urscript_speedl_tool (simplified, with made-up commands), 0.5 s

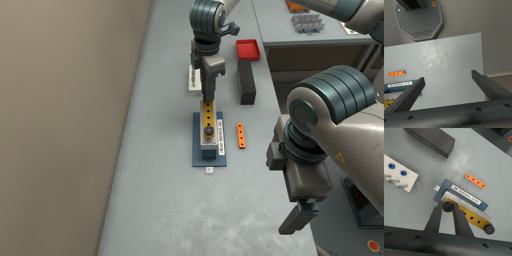R 19 581 581, 0 100 0, 38 0 -93, 27. L 146 483 202, 0 100 0, -1 0 -100, 128. Base. Camera 729, -4 79 61, 100 5 0

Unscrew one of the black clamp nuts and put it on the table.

right: speedl(in_tool([0.001, 0.000, -0.001, 0.00, 0.00, -0.30]), a=5)
right: rq_move(254)
left: speedl(in_tool([0.000, 0.000, 0.000, 0.00, 0.00, 0.00]), a=5)
left: rq_move(0)
set_base([0.000, 0.000, 0.000])
